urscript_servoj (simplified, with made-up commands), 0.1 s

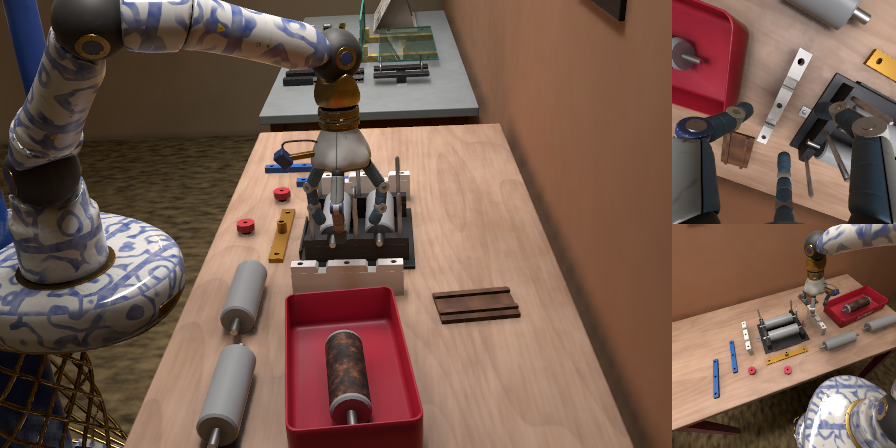R joints 26 39 64 96 -42 71 -56, 511 130 120, 3 -7 -100, -26 96 -8, 79, tips 0 -47 147, 41 23 147, -41 24 147. Torso joints 467. Base. Camera 934 -811 627, -38 81 -44, 92 39 -6
servoj([0.4451, 0.6815, 1.1168, 1.6762, -0.7258, 1.2430, -0.9799])
rq_move(113)
set_thumb([0.000, -0.047, 0.147])
set_index([0.041, 0.023, 0.147])
set_middle([-0.041, 0.024, 0.147])
set_torso([0.467])
set_base([0.000, 0.000, 0.0000])

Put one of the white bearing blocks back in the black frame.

servoj([0.4421, 0.7170, 1.0895, 1.7161, -0.7821, 1.1884, -1.0280])
rq_move(114)
set_thumb([0.000, -0.048, 0.147])
set_base([0.000, 0.000, 0.0001])
